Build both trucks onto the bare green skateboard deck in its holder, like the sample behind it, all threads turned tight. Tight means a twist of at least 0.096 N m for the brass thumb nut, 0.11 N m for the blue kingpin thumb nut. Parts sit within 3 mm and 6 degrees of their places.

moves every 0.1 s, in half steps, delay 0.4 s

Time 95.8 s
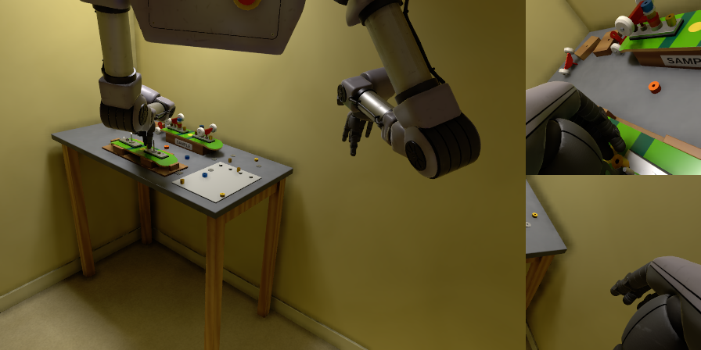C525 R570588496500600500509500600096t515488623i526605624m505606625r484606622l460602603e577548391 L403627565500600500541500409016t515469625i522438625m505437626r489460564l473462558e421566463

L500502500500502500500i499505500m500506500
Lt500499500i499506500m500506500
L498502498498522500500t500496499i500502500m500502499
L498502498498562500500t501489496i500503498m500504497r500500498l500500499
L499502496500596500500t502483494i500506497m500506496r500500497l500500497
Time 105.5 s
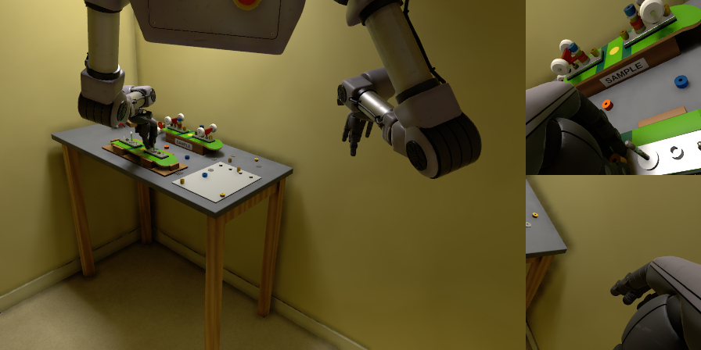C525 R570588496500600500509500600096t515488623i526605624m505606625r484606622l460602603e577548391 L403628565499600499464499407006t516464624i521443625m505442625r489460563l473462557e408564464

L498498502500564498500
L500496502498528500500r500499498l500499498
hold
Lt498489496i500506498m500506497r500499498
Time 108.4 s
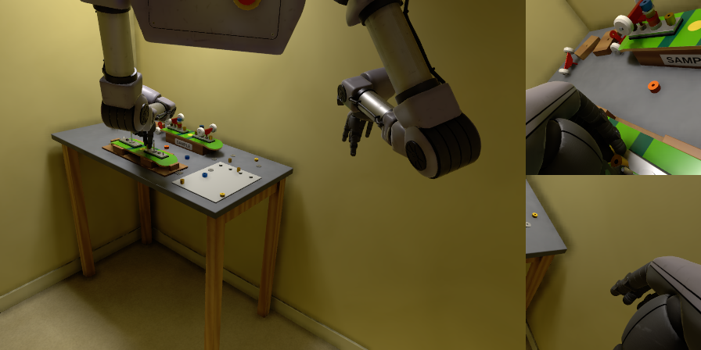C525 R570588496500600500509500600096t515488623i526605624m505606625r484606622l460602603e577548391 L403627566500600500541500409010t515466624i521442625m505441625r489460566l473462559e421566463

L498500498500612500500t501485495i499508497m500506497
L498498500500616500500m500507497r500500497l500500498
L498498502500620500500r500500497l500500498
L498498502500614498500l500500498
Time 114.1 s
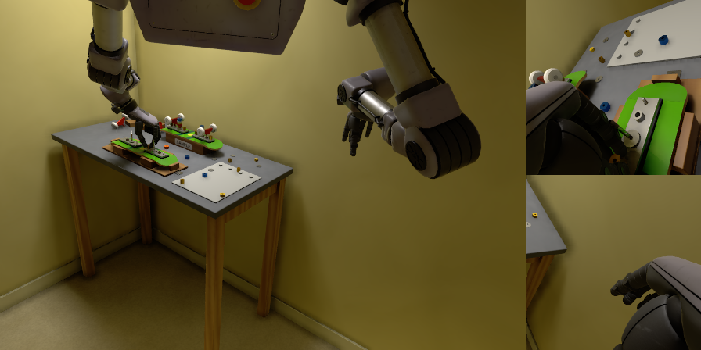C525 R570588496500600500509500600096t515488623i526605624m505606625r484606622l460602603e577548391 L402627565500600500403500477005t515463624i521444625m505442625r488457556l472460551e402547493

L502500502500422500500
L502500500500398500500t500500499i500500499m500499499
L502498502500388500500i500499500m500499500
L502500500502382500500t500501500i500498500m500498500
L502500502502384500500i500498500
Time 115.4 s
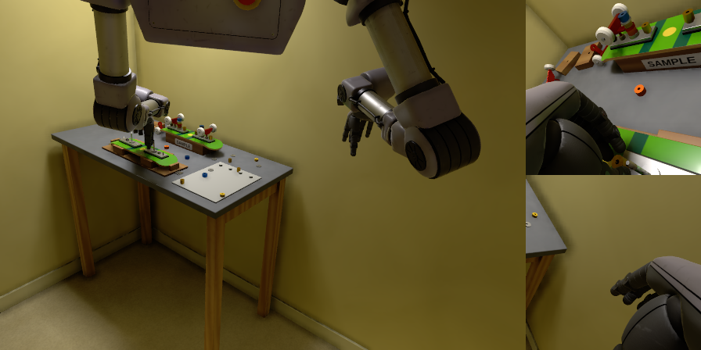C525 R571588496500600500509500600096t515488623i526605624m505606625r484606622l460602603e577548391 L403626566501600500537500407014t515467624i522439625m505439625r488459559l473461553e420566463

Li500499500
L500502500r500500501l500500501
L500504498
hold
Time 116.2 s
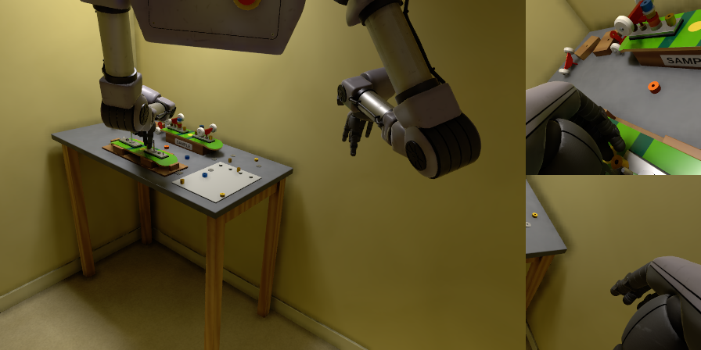C525 R570588496500600500509500600096t515488623i526605624m505606625r484606622l460602603e577548391 L403627566500600500541500409015t515468624i522438625m505439625r489460566l473462560e421566463

L500500500500502500500i500505500
L500500500500510500500i500505500m500504500
L500502500498546500500t500497501i500505500m500499500
L498502498498584500500t500499500i500501500m500501500
L496500497500608500500t501493498i500503498m500504498r500500498l500500498
L496498497500614500500t501488495i500505497m500508497r500500497
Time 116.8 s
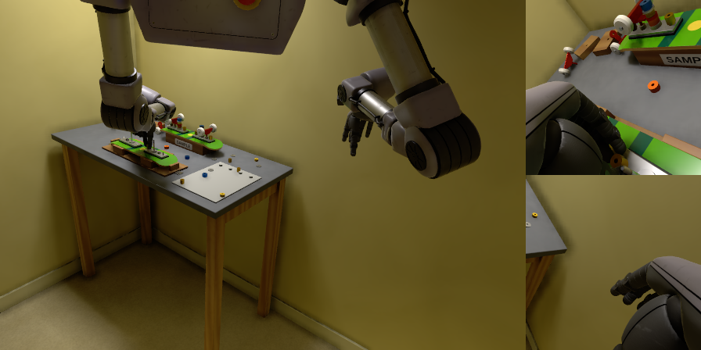C525 R570588496500600500509500600096t515488623i526605624m505606625r484606622l460602603e577548391 L403627565500600500541500409010t515466624i522441625m505441625r489460566l473462560e421566463

L498498500500618498500t501487495i499507497m500507497r500500497l500500497
L498498502500618498500i499508497m500507497r500500497
L498496502500614498500r500500497l500500498
L498498502500606498500r500500497l500500498
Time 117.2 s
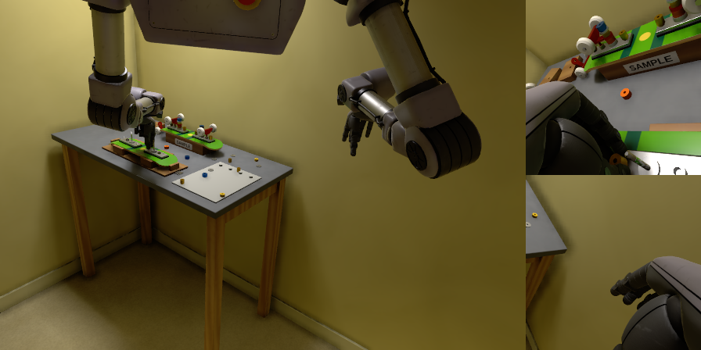C525 R570588496500600500509500600096t515488623i526605624m505606625r484606622l460602603e577548391 L403628565499600499494499400007t515465624i521443626m505442625r489460566l473462559e412565463

L498498502500596498500t500487496r500500497l500500498
L500496502498564498500
L502496500r500499498l500499498
hold
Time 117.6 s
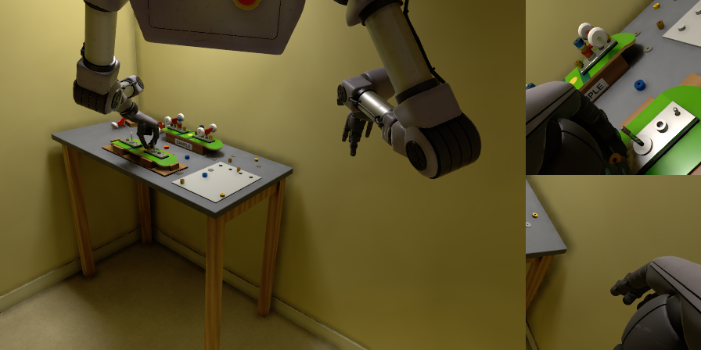C525 R570588496500600500509500600096t515488623i526605624m505606625r484606622l460602603e577548391 L402628565499600500418499443005t516464623i521443625m505443625r489460561l473462556e401554482

hold
L500498502500500500500r500499499l500499498
hold
Lt500493498i500504499m500503499l500500499
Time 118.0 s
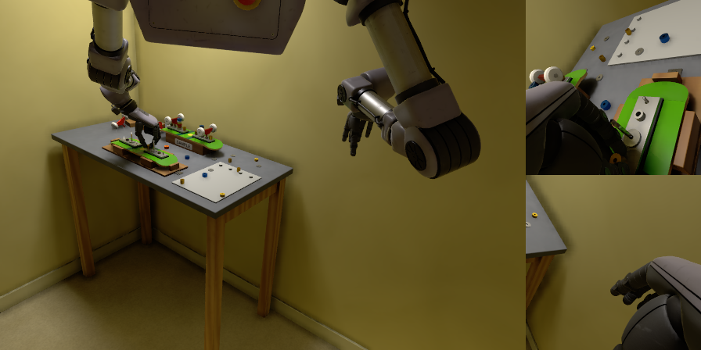C525 R570588496500600500509500600096t515488623i526605624m505606625r484606622l460602603e577548391 L402628565500600500403500476005t515464624i521443625m505444625r489460558l473462554e402547493

Lt500501500i500501500m500501500r500501501l500501501
L500498502500478500500i500499500m500499500
L500498502500442500500l500500501
L502500498500410500500t500500499i500499500m500498500
L502500498500394500500m500498500
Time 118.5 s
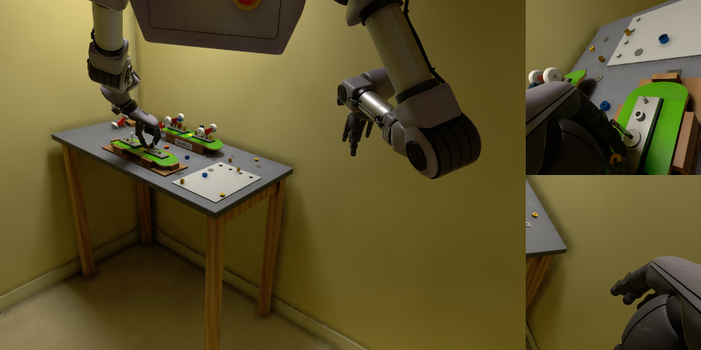C525 R570588496500600500509500600096t515488623i526605624m505606625r484606622l460602603e577548391 L402628565500600500403500476006t515464624i521443625m505443625r488458557l472461551e402547493

L504500499502386500500t500502500i500499500m500498500
L504502501502382500500i500499499
L504500501502384500500t500501500l500500501
L502500502502384500500i500499500m500498500r500500503l500501503
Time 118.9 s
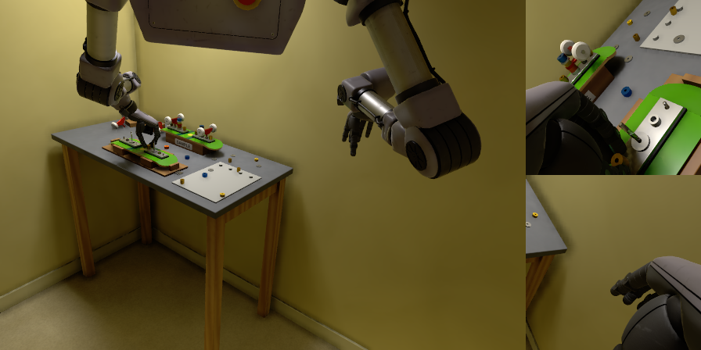C525 R570588496500600500509500600096t515488623i526605624m505606625r484606622l460602603e577548391 L402627565499600499429499430010t515467624i522441625m505441625r488459558l473461552e401558475

L500500502502388502500i500498500r500501505l500501504
L502502502502410502500t500501501i500498501r500501506l500501504
L502500502502452502500r500500505l500500504
L500502500500484502500
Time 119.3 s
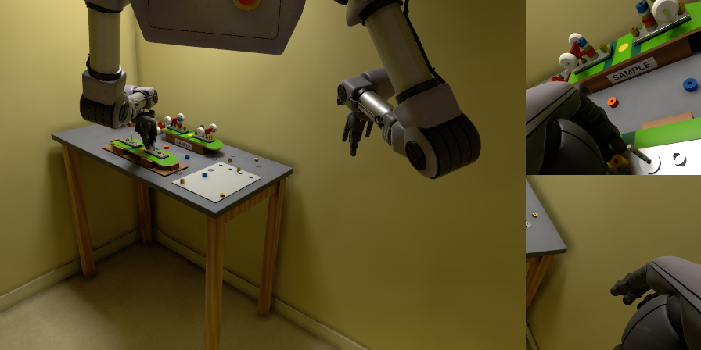C525 R571588496500600500509500600096t515488623i526605624m505606625r484606622l460602603e577548391 L403627565501600499492499400013t515468624i522440624m505440625r488459558l473461553e409564464

hold
hold
hold
Lt500496500i500504500m500503500
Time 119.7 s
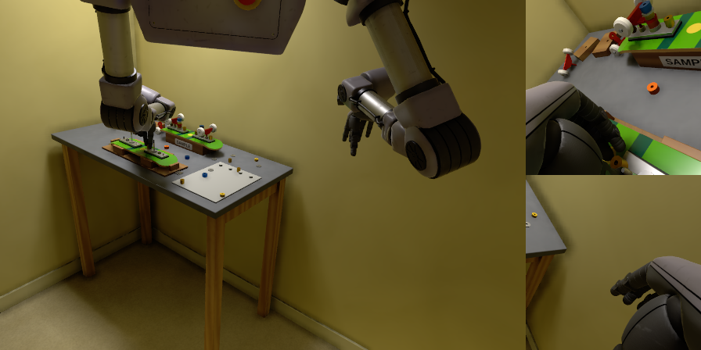C525 R571588496500600500509500600096t515488623i526605624m505606625r484606622l460602603e577548391 L403627566500600501541501409016t515469624i522438625m505438625r489460565l473462559e421566463

L500500500498502500500t500494500i499506500m500504500
Lt500494500i499506500m500504500
L500500500500510500500t500499500i499506500m500505500
L500502500500546500500t500496499i500502499m500501500
L498502498500584500500t501489497i500504498m500503498r500500499l500500499
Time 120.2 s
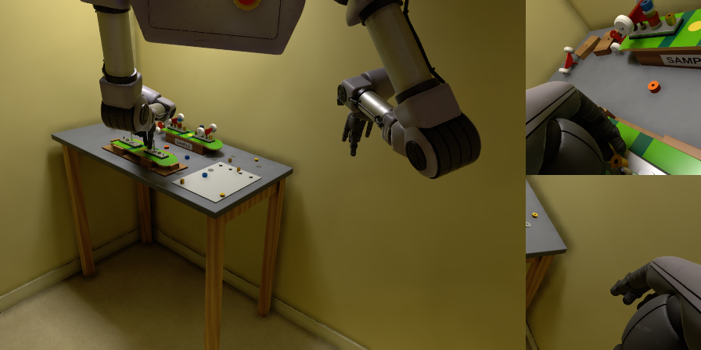C525 R570588496500600500509500600096t515488623i526605624m505606625r484606622l460602603e577548391 L403627566500600500542500409014t515468625i522439626m505439625r489460566l473462559e421566463

L496502497500606500500t502484494i500506497m500505497r500500497l500500497
L498500498500612500500t501483494i499508497m500506497
L498500500500616500500r500500497l500500498
L498500500500616498500r500500497l500500498
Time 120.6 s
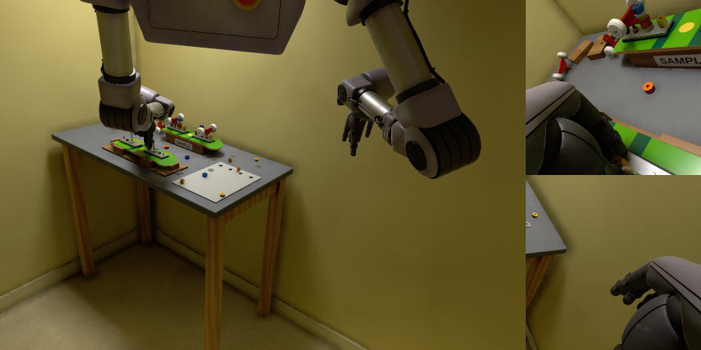C525 R571588496500600500509500600096t515488623i526605624m505606625r484606622l460602603e577548391 L403627566500600500529500404007t515465625i521444626m505442626r489460566l473462559e419566463

L498500502500616498500l500500498
L498500502498610498500r500500497l500500498
L498500502498596498500
L500498502498562498500r500499497l500499498
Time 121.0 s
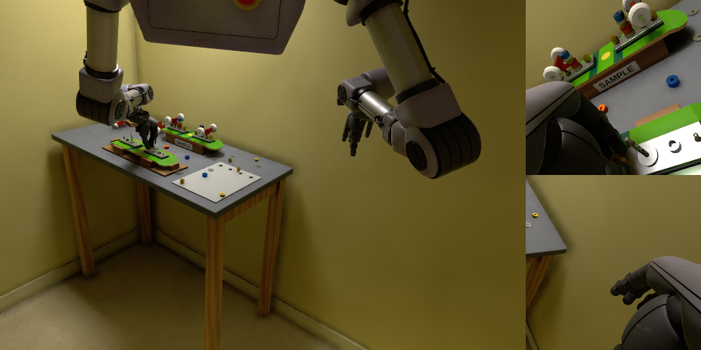C525 R570588496500600500509500600096t515488623i526605624m505606625r484606622l460602603e577548391 L403628565498600500447499415005t516463624i521444625m505443625r489460562l473462556e402560471

hold
hold
Lr500499499l500499498
Lt500488496i500506498m500504498l500499499
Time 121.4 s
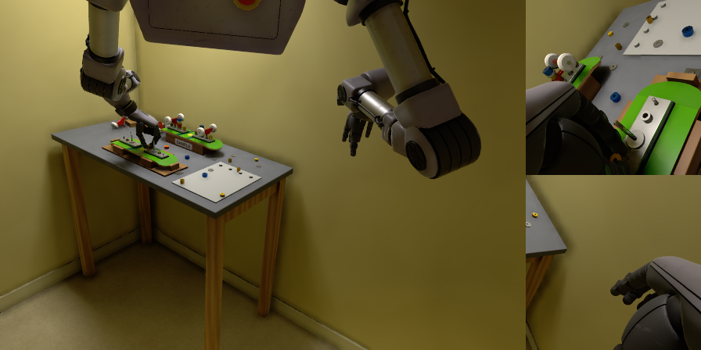C525 R570588496500600500509500600096t515488623i526605624m505606625r484606622l460602603e577548391 L402627565500600500404500472005t516463624i521444625m505443625r489460558l473462554e402548492

Lt500496499i500502499m500501499
L502500502500492500500t500501500i500499500m500499500r500501501l500501501
L502500502500460500500
L502500502500422500500i500499500m500499500
L502500498500398500500t500500499i500499500m500499500
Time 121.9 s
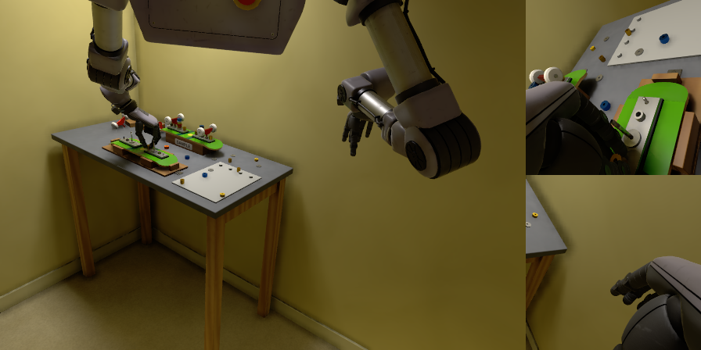C525 R570588496500600500509500600096t515488623i526605624m505606625r484606622l460602603e577548391 L402627565500600500403500476005t516463624i521443625m505443625r488458556l472460551e402547493

L502500500502388500500t500502499i500498499m500497500
L502500500502382500500t500503499i500497499m500497500
L504500501502384500500t500502500i500498500m500499500
L502498502502386500500i500498500m500499500r500500503l500500503
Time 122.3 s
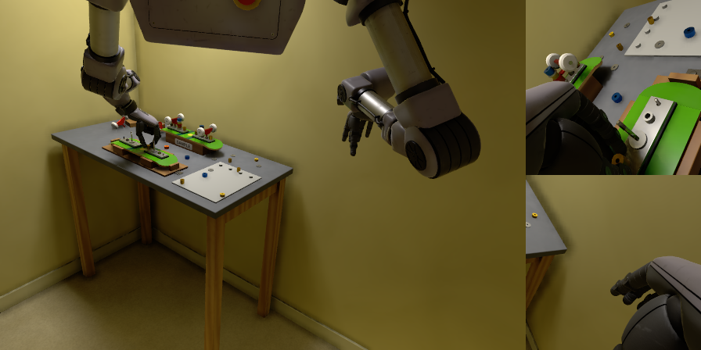C525 R570588496500600500509500600096t515488623i526605624m505606625r484606622l460602603e577548391 L402627565500600499413499451009t516466625i521441626m505442625r488459557l473461552e401554483

L502500502502386502500r500501505l500501505
L502500502502394502500r500501506l500501505
L504500503502434502500r500500505l500501504
L500500502
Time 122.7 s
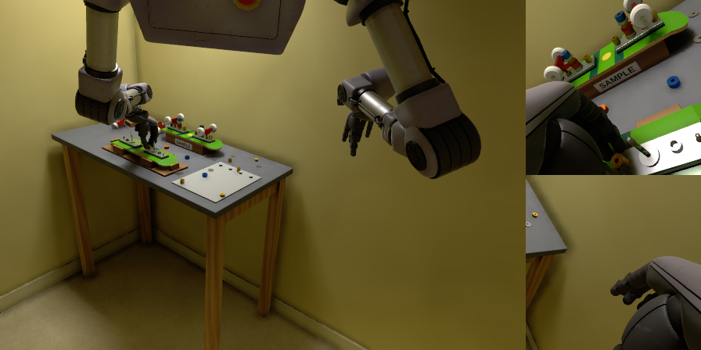C525 R570588496500600500509500600096t515488623i526605624m505606625r484606622l460602603e577548391 L403627565500600499483499401015t515469624i522438625m505439625r488459557l473461552e411565463

Lr500500502
hold
Lt500498500
Lt500495500i500503500m500504500
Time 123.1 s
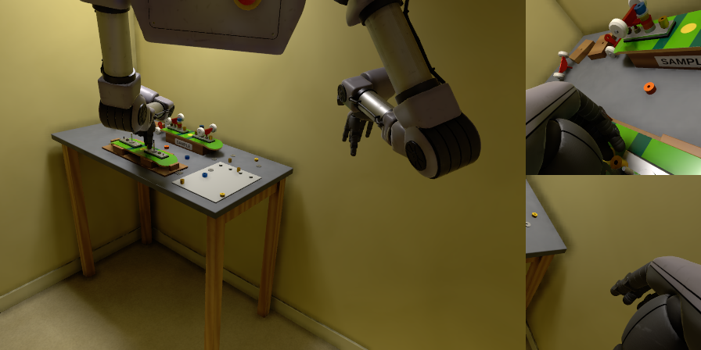C525 R571588496500600500509500600096t515488623i526605624m505606625r484606622l460602603e577548391 L403627566501600500541500409016t515469624i522438625m505438625r489460564l473463559e421566463

hold
Lt499498500i500504500
L500500500500512500500t500501500i500504501m500504501
L500502500500550500500
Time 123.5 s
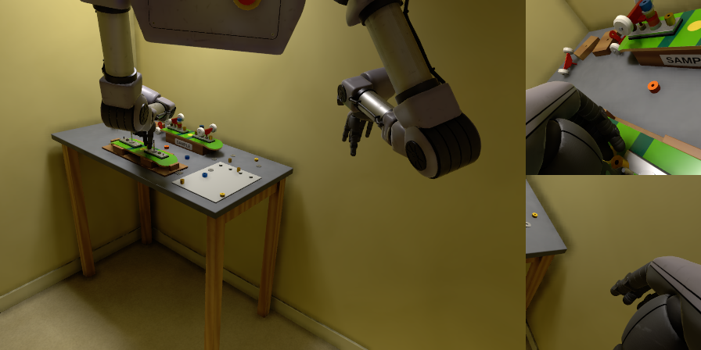C525 R570588496500600500509500600096t515488623i526605624m505606625r484606622l460602603e577548391 L403627566500600500541500409013t515467624i522438625m505439625r489460566l473463559e421566463

L498502498498588500500i500505500m500499500
L498500498500608500500t500498499m500502499
L500500498500612500500t500492498i500505498m500504498
L498500500500614498500t501486496i499507497m500507497r500500497l500500498
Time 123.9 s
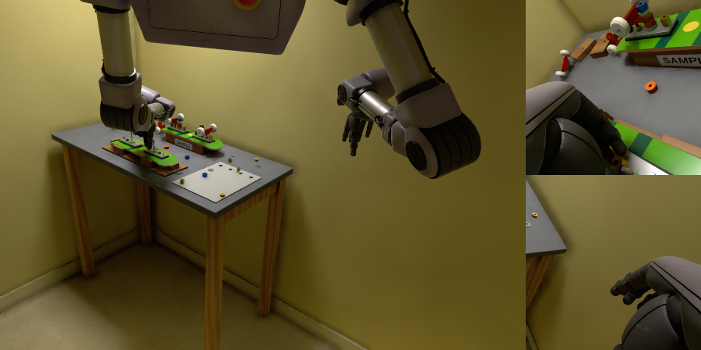C525 R571588496500600500509500600096t515488623i526605624m505606625r484606622l460602603e577548391 L403627566500600500535500406009t515467625i521442626m505443626r489460566l473463559e421566463

L496498499498618498500t501483495i499508497m500508497
L496496501500614498500m500507497r500500497l500500497
L498498502500606498500t500485495i499508497r500500497
L498498502498592498500i499509496l500500498
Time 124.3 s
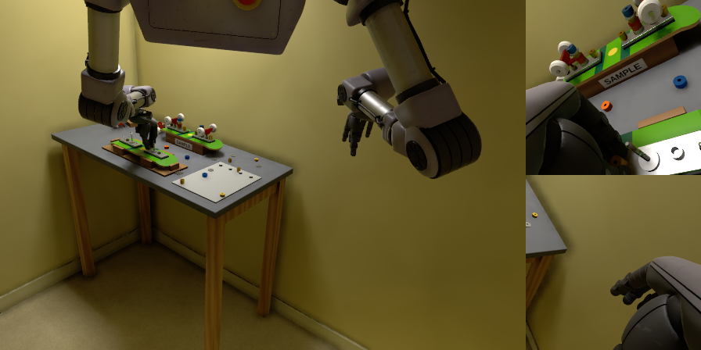C525 R570588496500600500509500600096t515488623i526605624m505606625r484606622l460602603e577548391 L403628565499600500454499411006t516466624i521445625m505445625r489460565l473463559e404562467

L500496502498558500500t499486495r500500497l500500498
L500496500498524500500
L500498500r500499497l500499498
Lt499488496i499507498m500506498l500499498
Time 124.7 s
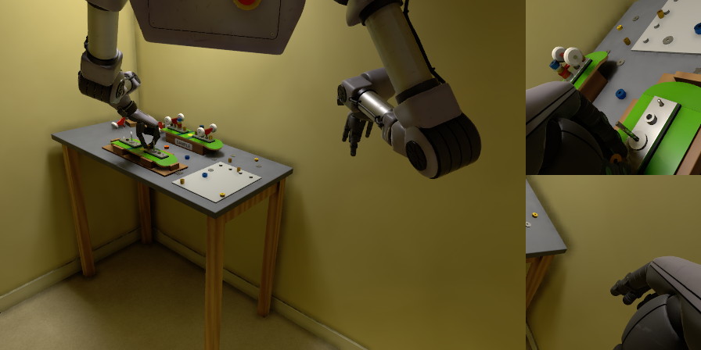C525 R570588496500600500509500600096t515488623i526605624m505606625r484606622l460602603e577548391 L402628565499600501409500459005t517465624i521444626m505445625r489460561l473463556e401554482

Lt499490497i500506498m500504498r500499498l500499498
Lr500499499
Lr500499499l500499499
L500498502t498490497m500505498r500498499
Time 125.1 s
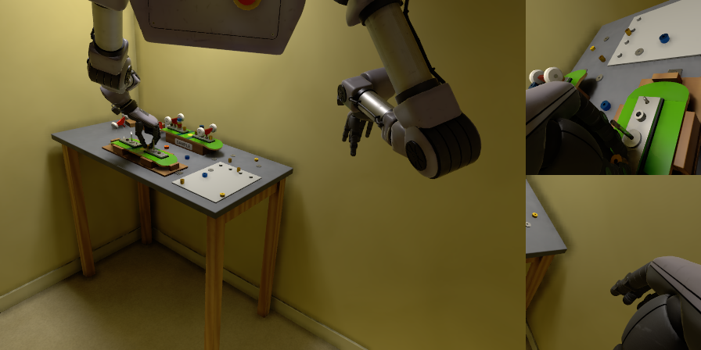C525 R570588496500600500509500600096t515488623i526605624m505606625r484606622l460602603e577548391 L402627565500600500403500476005t516465624i521445625m505445625r488459558l473462553e402547493

L500496502
hold
hold
Ll500499499
Lt500495499i500503499m500502499l500499500
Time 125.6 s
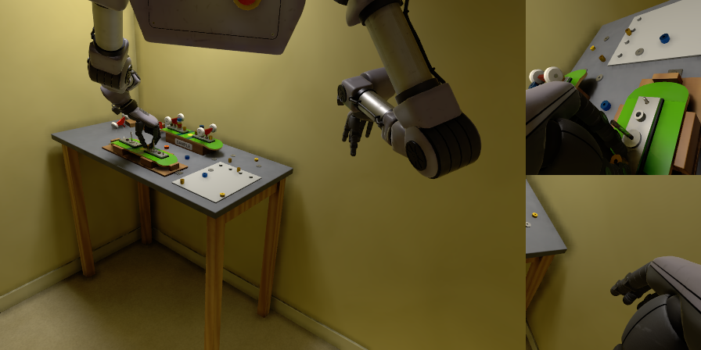C525 R570588496500600500509500600096t515488623i526605624m505606625r484606622l460602603e577548391 L402627565500600500403500476005t516465624i521444626m505445625r488457556l472461551e402547493

L500498502500492500500t500501500i500499500m500499500l500501500
L500500502500460500500l500501501
L500500500500426500500m500499500
L501502496500402500500t500500499i500500499m500499500
L500500498502388500500t500501500i500499500m500498500
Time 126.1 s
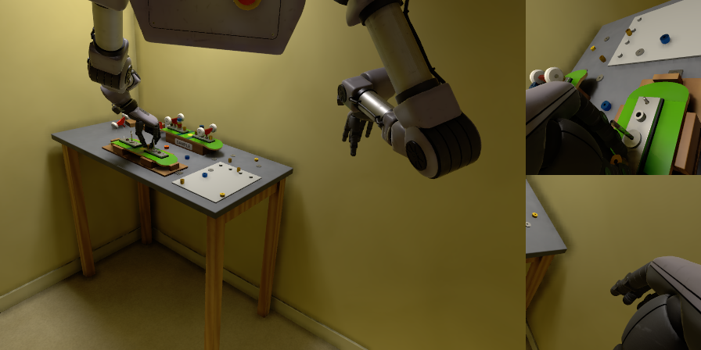C525 R571588496500600500509500600096t515488623i526605624m505606625r484606622l460602603e577548391 L403627565500600500403500476007t516466625i521444626m505444625r488457556l472460551e402547493

L502500500502386500500t500504500i500497500m500496500
L502500500502386500500t500503500i500497500
L504500503502384500500t500501500
L502500502502384502500t500499500i500498500m500498500r500502504l500501503
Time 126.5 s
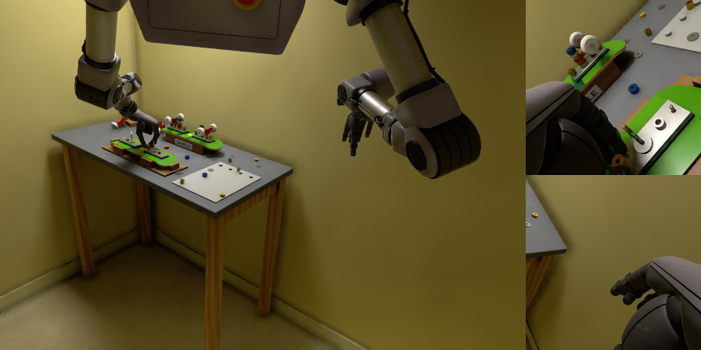C525 R570588496500600500509500600096t515488623i526605624m505606625r484606622l460602603e577548391 L402627565500600499430499429010t515467624i521442626m505442626r488457556l473461552e401556478

L502500502502394502500r500501505l500501505
L502500502502432502500t500499500r500501505l500501505
Lr500501505l500501504
L498502500499494504500r500501505
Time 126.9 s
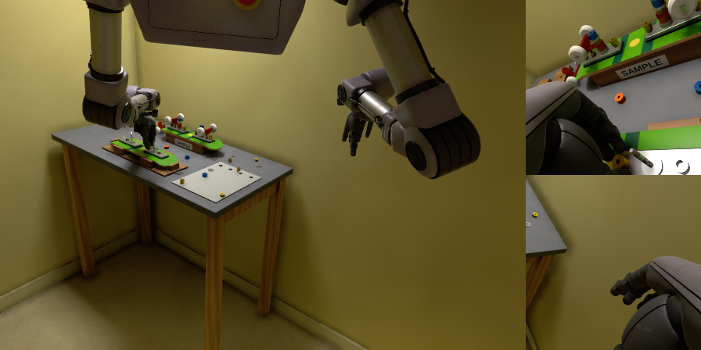C525 R571588496500600500509500600096t515488623i526605624m505606625r484606622l460602603e577548391 L403627565501600499513499401016t515470624i522438626m505439626r488457557l473461553e415566462

Lr500501504l500500502
Lr500501502
L500500500
hold
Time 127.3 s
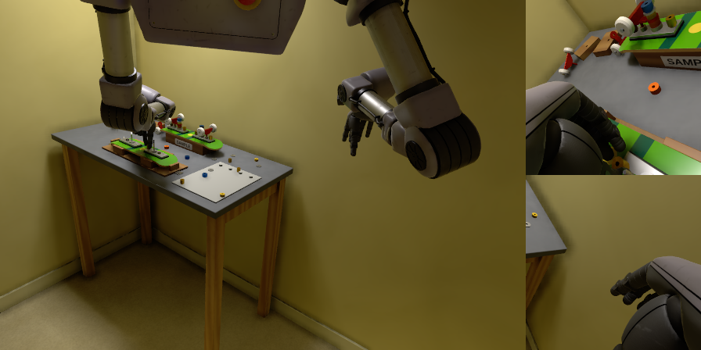C525 R570588496500600500509500600096t515488623i526605624m505606625r484606622l460602603e577548391 L403627566500600500542500409016t515469624i522437626m505438626r489459563l473463558e421566463

hold
L500502498
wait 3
L500500500500502498500t500498500i500503500m500502500
Lt500495500i499506500m500506500
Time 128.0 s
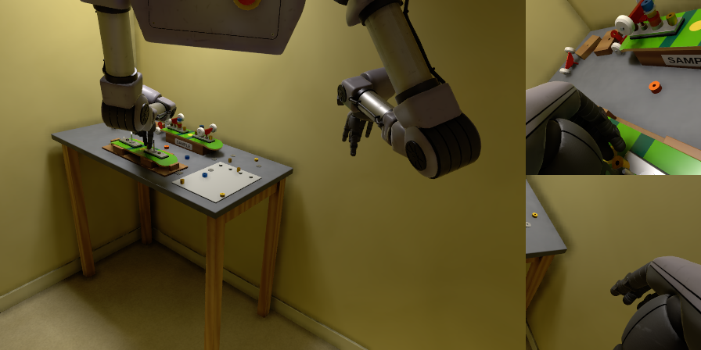C525 R570588496500600500509500600096t515488623i526605624m505606625r484606622l460602603e577548391 L403627566499600500542500409016t515469624i522437626m505438626r489460566l473462559e421566463

L498500500500502500500i499507500
L500500500500508500500t500495500i499507499m500506499
L500502500498546500500t500499499i500503499m500502499
L498502498498586500500t501492497i500504498m500503498r500500499l500500499
